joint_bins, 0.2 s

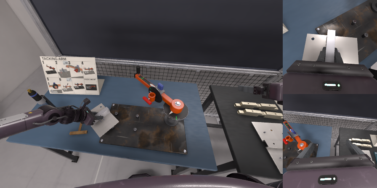R joints 84 130 -65 140 -55 -1 -73, 381 -462 454, 74 -13 -66, -7 -99 11, 110. L joints 72 63 -111 98 -20 1 -112, 513 219 115, 39 -46 -80, -77 -64 0, 25. Torso joints 921. Base. Head -5 50. Camera 130 -7 767, 63 -6 -77, -9 -100 0

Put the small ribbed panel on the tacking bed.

128 128 128 128 128 128 128 255 121 119 134 143 132 88 158 0 128 128 128 128 128 128
